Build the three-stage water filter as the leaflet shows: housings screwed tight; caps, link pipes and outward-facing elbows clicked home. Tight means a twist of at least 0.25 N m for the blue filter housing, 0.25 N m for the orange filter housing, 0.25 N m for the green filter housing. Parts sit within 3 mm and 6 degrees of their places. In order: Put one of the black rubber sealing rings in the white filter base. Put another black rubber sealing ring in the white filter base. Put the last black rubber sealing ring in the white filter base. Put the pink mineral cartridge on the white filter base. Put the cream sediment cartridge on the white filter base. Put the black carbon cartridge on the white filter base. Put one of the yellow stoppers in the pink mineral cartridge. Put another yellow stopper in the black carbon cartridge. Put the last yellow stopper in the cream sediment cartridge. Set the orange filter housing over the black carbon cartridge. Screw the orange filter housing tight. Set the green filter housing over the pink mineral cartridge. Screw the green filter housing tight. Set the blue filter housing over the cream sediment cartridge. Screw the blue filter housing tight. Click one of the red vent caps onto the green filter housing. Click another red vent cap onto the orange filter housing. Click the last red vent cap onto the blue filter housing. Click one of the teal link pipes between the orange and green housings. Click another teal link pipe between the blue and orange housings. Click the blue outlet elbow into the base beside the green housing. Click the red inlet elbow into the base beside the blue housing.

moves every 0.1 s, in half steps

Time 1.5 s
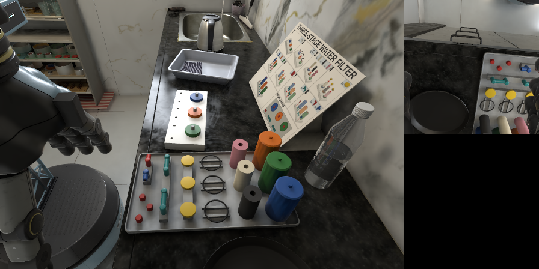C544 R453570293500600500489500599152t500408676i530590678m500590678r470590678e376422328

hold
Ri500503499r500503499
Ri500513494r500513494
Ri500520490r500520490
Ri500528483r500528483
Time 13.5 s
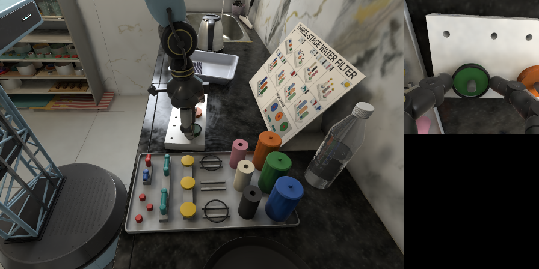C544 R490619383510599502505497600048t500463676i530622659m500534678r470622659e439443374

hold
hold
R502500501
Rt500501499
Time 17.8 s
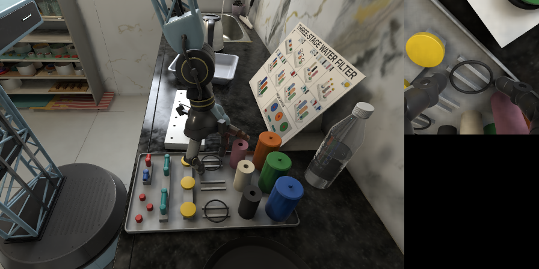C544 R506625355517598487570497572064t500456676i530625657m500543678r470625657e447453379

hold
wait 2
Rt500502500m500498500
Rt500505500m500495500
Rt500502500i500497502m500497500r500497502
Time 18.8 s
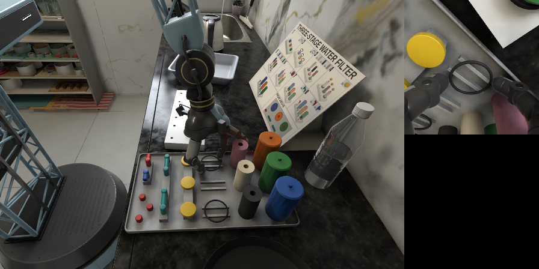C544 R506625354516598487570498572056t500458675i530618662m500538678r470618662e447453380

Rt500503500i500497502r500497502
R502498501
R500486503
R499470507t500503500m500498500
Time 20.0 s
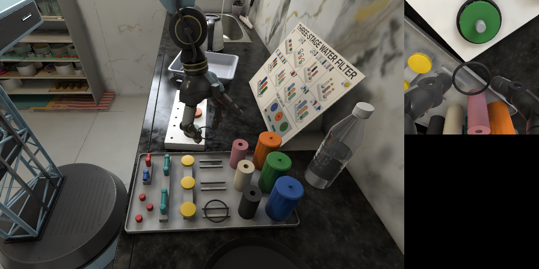C544 R502611371517598488568497573050t500462676i530617663m500535678r470617663e438441392

Ri500504496r500504496
R494494523
R485484563502498501500i500505496r500505496
R476478597500496500500
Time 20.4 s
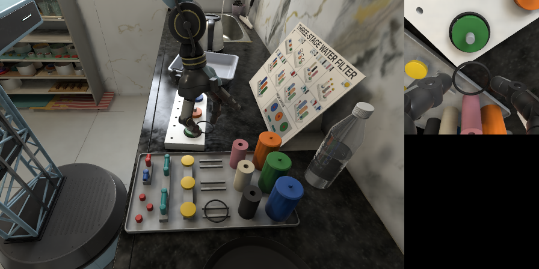C544 R501609379517598489567497574050t500462676i530618663m500535678r470618663e437439395

R471486611500494500500
R472502606t500499500i500503497m500501500r500503497
R474514600499496502500t500501500m500500501
R478518589
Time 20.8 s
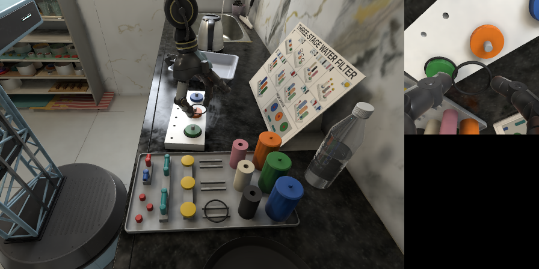C544 R495610400518598489565497576051t500462676i530619662m500536678r470619662e433437412

R482520568t500499500
R489514538t500501500
R496508515m500498499
hold
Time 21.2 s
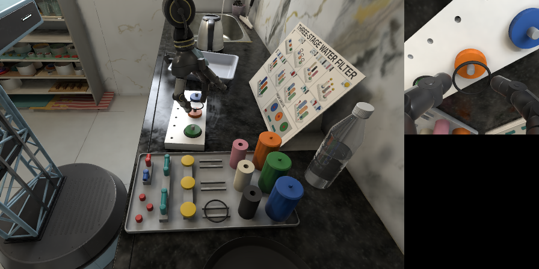C544 R493612407517598488565498576051t500462676i530618663m500536678r470618663e432439421

hold
hold
R497516500
R494532501
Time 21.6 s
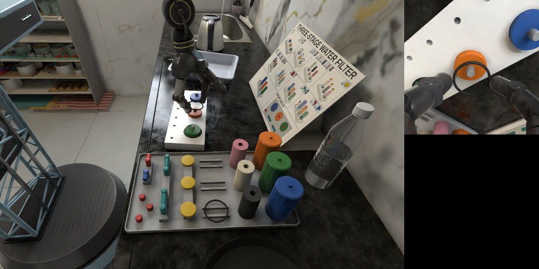C544 R493614407517598488565498576050t500462676i530618663m500535678r470618663e433440420

R496538499
R498530499
R500516500
hold
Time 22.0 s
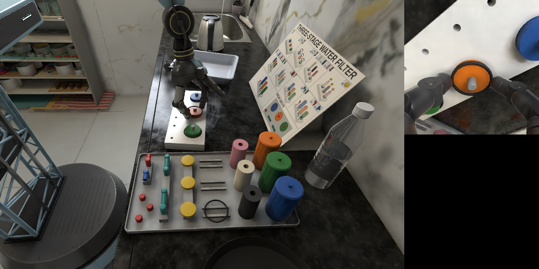C544 R493619407517598488565498576051t500462676i530618663m500536678r470618663e436444422

hold
hold
Rt500501500i500502498m500499500r500502498
Rt500501500i500501500m500499500r500501500
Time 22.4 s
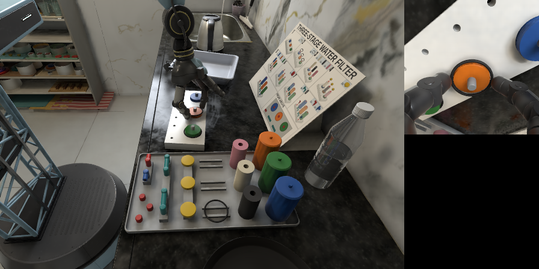C544 R493619407517598488565498576054t500461676i530617663m500538678r470617663e436444422

Rt500500499m500499500
Rt500499500i500501499m500500499r500501499
Ri500500501r500500501
Rt500499500i500501500m500501500r500501500
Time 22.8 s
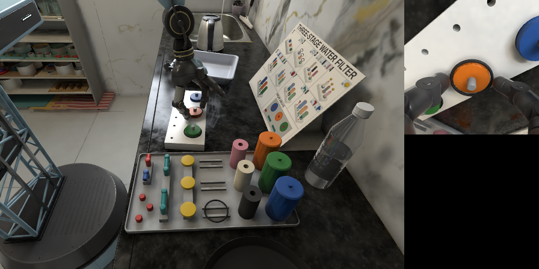C544 R493619407517598488565498576056t500459676i530619662m500539678r470619662e436444422

Rt500495500m500504500
Rt500494500i500503497m500506501r500503497
Rt500494500i500505496m500504500r500505496
Rt500497500i500505495r500505495
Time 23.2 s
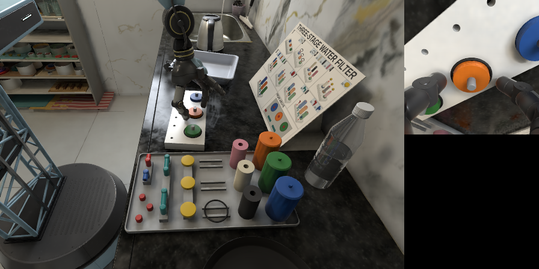C544 R493619407517598488565498576066t500454676i530621660m500543678r470621660e436444422

Rt500499500i500504497r500504497
hold
hold
R500484497500498500500t500501500m500498500
R496466492500496500500t500505499i500498502m500492499r500498502
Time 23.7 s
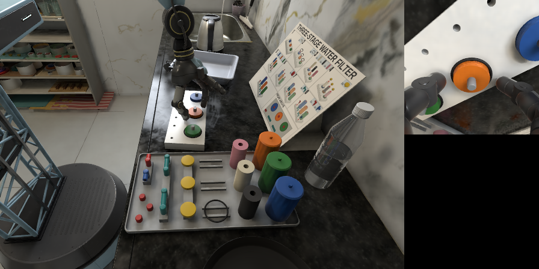C544 R493619407517598488565498576066t500454676i530624657m500543678r470624657e436444421

R493454471502488501500t500510499i500495505m500485498r500495505
R489454447503480503500t500501500i500501499m500501500r500501499
R490462424503472503500i500502498r500502498e488460402
R489468416502468504500e489468397
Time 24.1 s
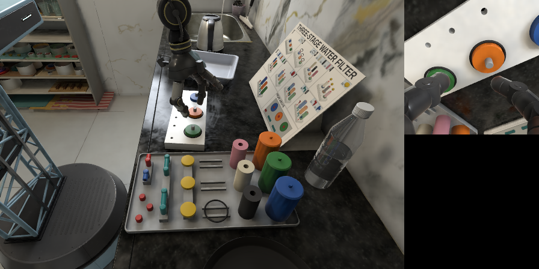C544 R491610398518598492554497584057t500458676i530623658m500539678r470623658e432436408

R494474417502464504500e491478391
R502482413503462505500e492486387
R505486413503462505500e494494391
R509490417502460507500e495500397
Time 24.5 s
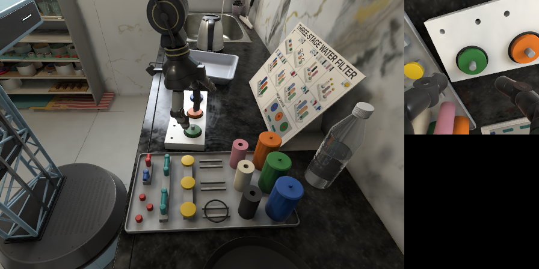C544 R490606383516599497534497594063t500456676i530625657m500542678r470625657e430432387

R511492421501458506500
R512496419501458506500
R513496415501454506500
R516496409501450508500
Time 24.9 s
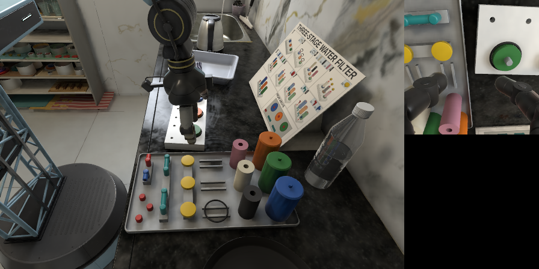C544 R493604365512599502501498600063t500456676i530625657m500542678r470625657e429434367

R519498404501448508500
R523500400499446507500
R527504398498444506500e496538411
R530506398498446506500e500544422
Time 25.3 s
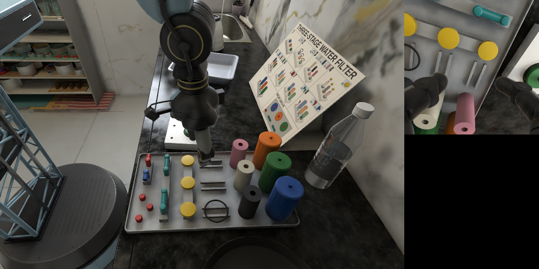C544 R496604348506600505468497595063t500456676i530625657m500542678r470625657e427440346

R536514400496448507500e507552428
R541522404496452505500e512560435
R544534412496456505500e520568444
R541548425496464502500e524572455
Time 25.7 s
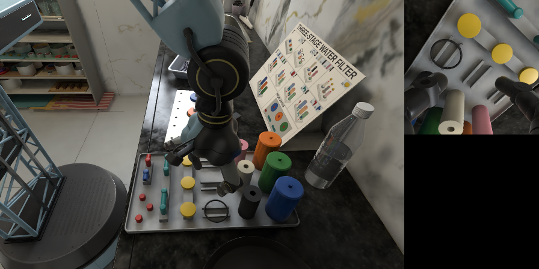C544 R505608326499600504434496575063t500456676i530625657m500542678r470625657e429452332

R528552450496474502500e524562471
R516548474497482500500
R506530492
hold
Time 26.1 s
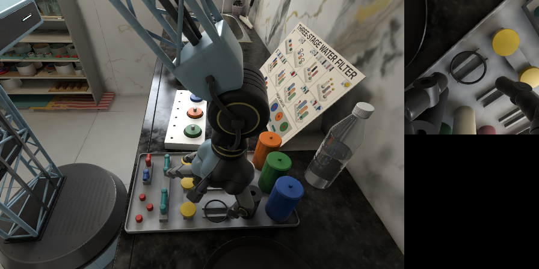C544 R509618318497600503423496564063t500456676i530625657m500542678r470625657e433463327

hold
R499498502498500499500
R499500502
hold
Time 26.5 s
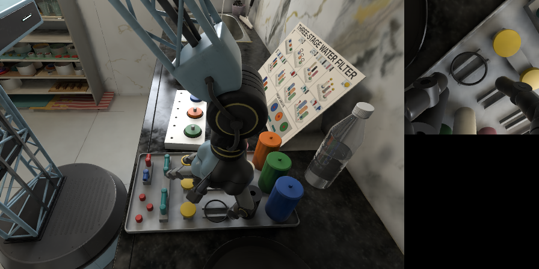C544 R509618318498600502423497564063t500456676i530625657m500542678r470625657e433462328

R501508498
R504522498
R504536498
R503538500
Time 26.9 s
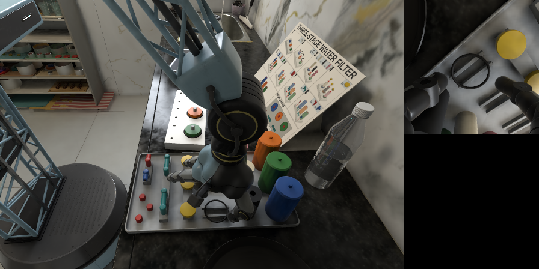C544 R509622318498600502423497564063t500456676i530625657m500542678r470625657e434465327

R500528500
R500512500
R500504500
hold
hold
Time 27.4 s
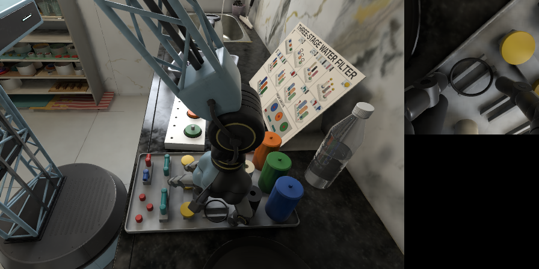C544 R510625318498600502423497564063t500456676i530625657m500542678r470625657e436468327

Rt500501500m500499500
Rt500504500m500496500
hold
Rt500502500i500498501r500498501
Rt500502500i500495504m500497500r500495504
Rt500502500i500494505r500494505
R500498500
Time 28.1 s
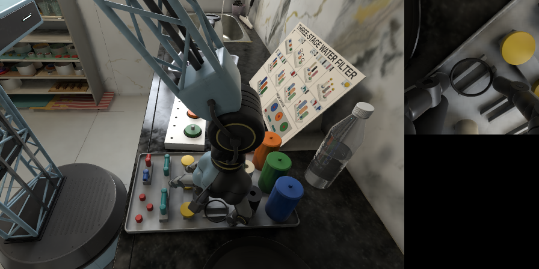C544 R510625318498600502424497564056t500459676i530621659m500538678r470621659e436468327

R500482500t500503500i500496504m500498500r500496504
R500462503500502500500m500498500
R495442512500506500500i500497502m500497500r500497502
R491434521500510500500t500502500i500501499r500501499
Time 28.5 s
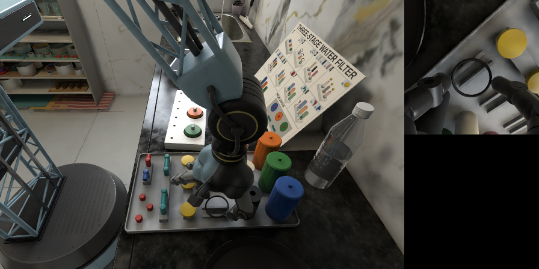C544 R510621318498600502424497565053t500461676i530618663m500537678r470618663e433463328

R492452519
R496478507t500502500i500501499r500501499
R500498500i500500499r500500499
Ri500501499r500501499
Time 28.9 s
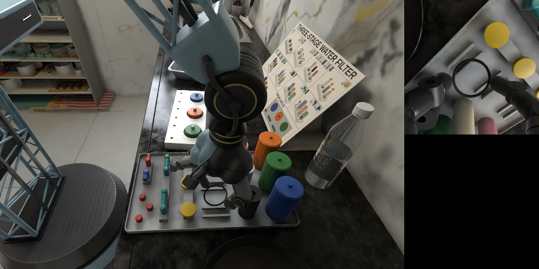C544 R508613321498600502427498568050t500462676i530617663m500535678r470617663e431458330

hold
Rt500501500i500502498r500502498
R497500503i500501499r500501499
R488488527500506500500i500502499r500502499
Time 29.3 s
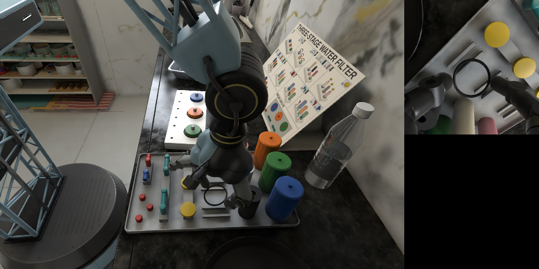C544 R508613321498600502427497568049t500463676i530619661m500535678r470619661e431458330

R478474555500512500500t500498500m500501500
R468476583500518500500
R464488597500522500500t500501500i500501499m500499500r500501499
R464500606502524501500t500499500m500501500
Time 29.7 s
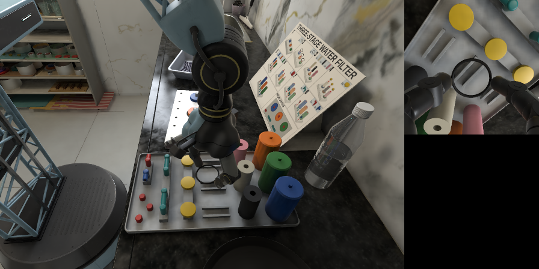C544 R503609335499600502435498576051t500462676i530621660m500536678r470621660e431450339

R469500609500524503500t500502500m500498500
R475498612500526503500
R479498610500528500500
R482500610500528500500e515476585
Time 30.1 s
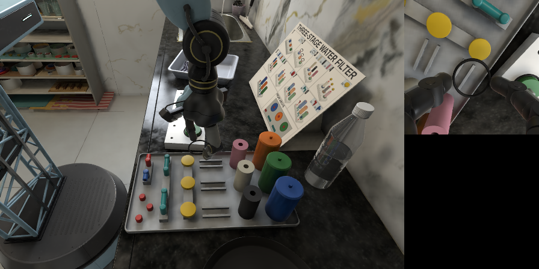C544 R497609358499600502450497587049t500463676i530620661m500535678r470620661e433444354

R482500610502528501500e514480587
R485500612502528501500e511484587
R485500612500528500500e508488584
R486500611500528500500t500501500e507488586
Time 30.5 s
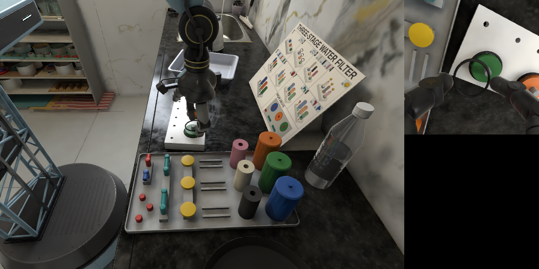C544 R494609380499600503469497595048t500463676i530620661m500535678r470620661e436440371

R488498612502526501500
R491500612502526501500
R493500611500524500500t500498500m500501500
R496500614500524500500t500501500m500499500
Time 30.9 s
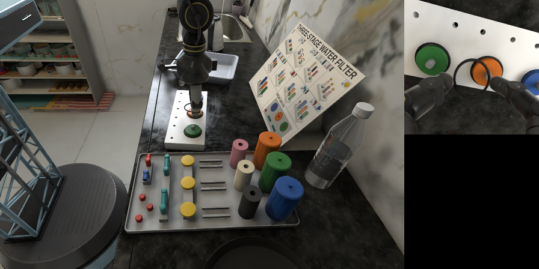C544 R492609402499600503487497599048t500463676i530620661m500535678r470620661e437439389

R502500613500522500500
R509502609500518500500
R514506600500514500500
R513512576500510500500
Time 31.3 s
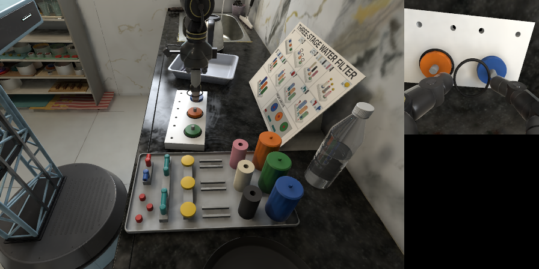C544 R494610424500600502501498600048t500464676i530620661m500535678r470620661e437441405

R508518550501508498500
R504514524
hold
hold
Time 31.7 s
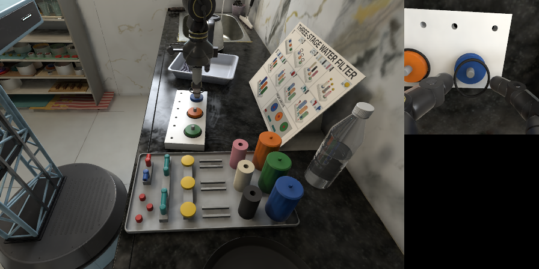C544 R495612431500600503504497600048t500464676i530620661m500535678r470620661e438443410

hold
hold
R498516499
R498530496
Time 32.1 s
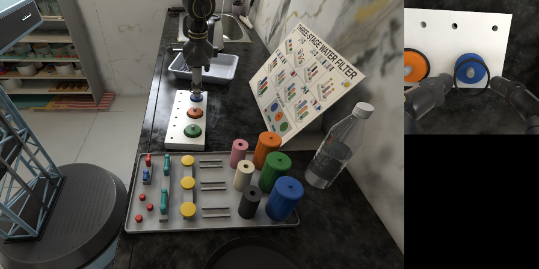C544 R495613431501600503504497600048t500464676i530620661m500535678r470620661e439444410

R498538496
R500530497
R500516500
hold
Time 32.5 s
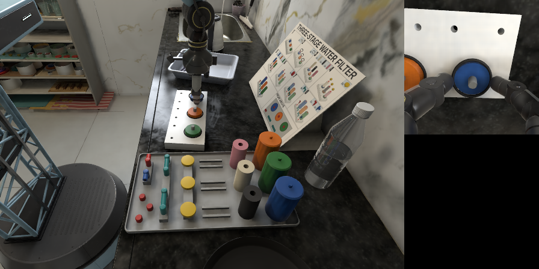C544 R494619430500600503504497600048t500463676i530620661m500535678r470620661e442448410

Rm500498500
hold
hold
Rt500501500i500502499m500498500r500502499
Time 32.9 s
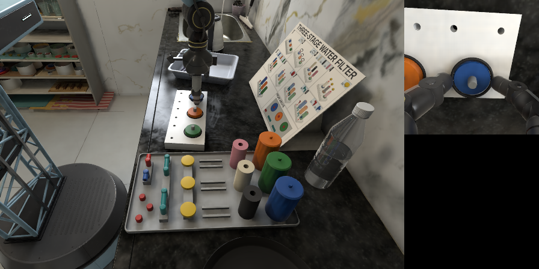C544 R495619430500600503504497600051t500463676i530620661m500536679r470620661e442448410

Rt500501500i500501500m500499500r500501500
Rt500500499m500500499
Rt500500499
Rt500499500m500500499
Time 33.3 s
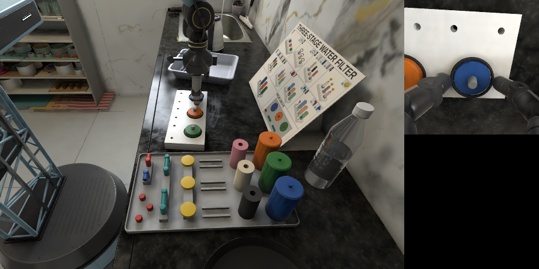C544 R495619430500600503504497600054t500461676i530620661m500539679r470620661e442448410

Ri500501499r500501499
Rt500495500m500503500
Rt500492500i500504496m500506500r500504496
Ri500506495m500506500r500506495
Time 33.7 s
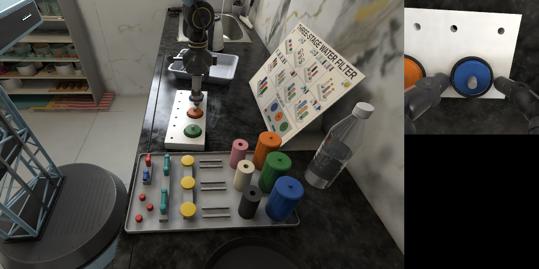C544 R495619430500600503504497600061t500457676i530618663m500541678r470618663e442448410

Rt500497500i500505496m500503500r500505496
Ri500505496r500505496
Ri500504496m500499500r500504496
hold
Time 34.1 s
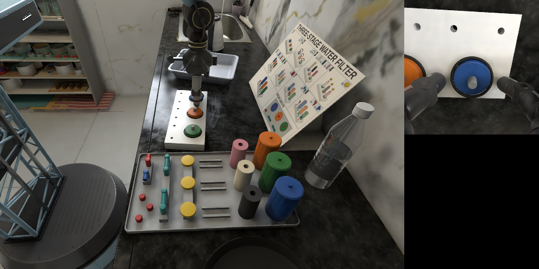C544 R495619430500600503504497600068t500453676i530622660m500544678r470622660e442448410

Ri500503497r500503497
Ri500505496r500505496
hold
Ri500503497r500503497
R500498500t500502500m500498500
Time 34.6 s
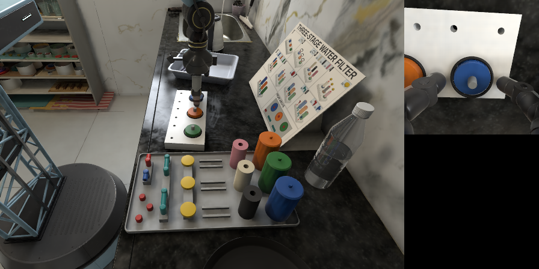C544 R495619430500600503504497600067t500453676i530625657m500544678r470625657e442448410

R500488500500502500500t500506500m500495500
R500476500500508500500t500509500m500491500
R498476499500520500500t500511500m500489500
R498482499500534500500t500512500m500488500
